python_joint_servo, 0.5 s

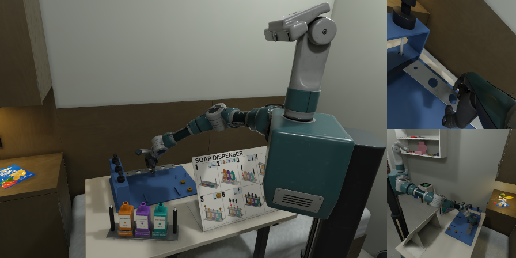R joints 75 41 -112 53 55 -44 84, 679 -407 50, 0 -1 -100, 73 -68 1, 24, tips 16 20 107, 16 74 108, 6 44 69, -10 41 61, -22 40 55. Torso joints 812. Base. Camera 137 634 741, 27 -90 -36, -95 -30 5
arm.servo_j([1.309, 0.718, -1.958, 0.928, 0.954, -0.764, 1.472])
arm.gripper.move(0.024)
arm.move_thumb(0.016, 0.020, 0.107)
arm.move_index(0.016, 0.074, 0.108)
arm.move_middle(0.006, 0.044, 0.069)
arm.move_ring(-0.010, 0.041, 0.061)
arm.move_little(-0.022, 0.040, 0.055)
torso.move(0.812)
base.move(0.000, 0.000, 0.000)

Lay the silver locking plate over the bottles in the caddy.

arm.servo_j([1.545, 0.836, -1.932, 1.185, 1.001, -1.055, 1.465])
arm.gripper.move(0.009)
arm.move_thumb(0.017, 0.029, 0.104)
arm.move_index(0.018, 0.064, 0.105)
arm.move_middle(0.006, 0.044, 0.066)
arm.move_ring(-0.010, 0.042, 0.058)
arm.move_little(-0.022, 0.041, 0.053)
torso.move(0.813)
